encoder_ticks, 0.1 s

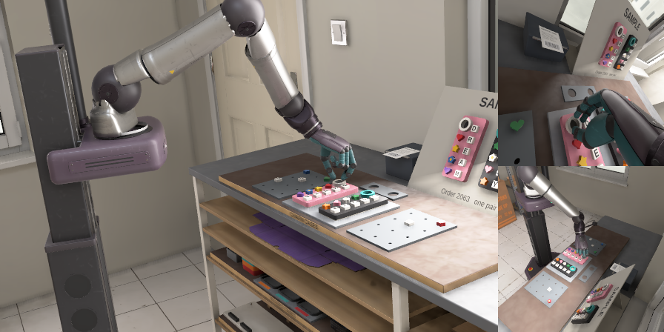R joints 19 65 43 99 65 -49 -63, 602 69 71, 0 0 -100, 93 -38 0, 13, tips 15 33 124, 24 61 125, 6 61 125, -10 41 66, -22 39 60. Torso joints 832. Base. Camera 145 -1604 639, 12 95 -29, 98 -16 -10
2268,2792,2535,3177,2783,1485,1328,13,15,33,124,24,61,125,6,61,125,-10,41,66,-22,39,60,832,0,0,2048

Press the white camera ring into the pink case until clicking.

2271,2809,2539,3173,2766,1478,1333,13,15,33,124,24,61,125,6,61,125,-10,41,66,-21,39,60,832,0,0,2048
